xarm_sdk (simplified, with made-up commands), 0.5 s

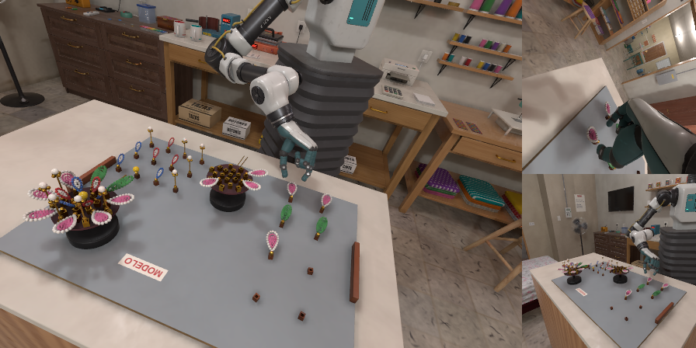R 389 -288 74, 37 -14 -92, 45 89 4, 22, tips 15 21 124, 15 72 126, 7 44 74, -10 40 66, -21 39 59. Base. Camera 852 -617 475, -71 36 -60, 33 93 16
arm.set_servo_cartesian([389.4, -287.9, 74.0, 177.5, 23.3, 152.5])
arm.set_gripper_position(194)
arm.move_thumb(15.4, 21.0, 124.3)
arm.move_index(15.2, 71.9, 125.6)
arm.move_middle(6.7, 43.9, 73.6)
arm.move_ring(-9.6, 40.3, 65.5)
arm.move_little(-21.1, 39.3, 59.1)
base.move(0.0, 0.0, 0.0)

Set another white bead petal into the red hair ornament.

arm.set_servo_cartesian([389.2, -283.0, 53.6, 177.3, 24.4, 153.2])
arm.move_thumb(15.5, 21.0, 124.3)
arm.move_index(15.2, 72.0, 125.6)
arm.move_middle(6.6, 43.9, 72.9)
arm.move_ring(-9.6, 40.4, 64.8)
arm.move_little(-21.7, 39.4, 58.5)
base.move(0.0, 0.1, 0.0)
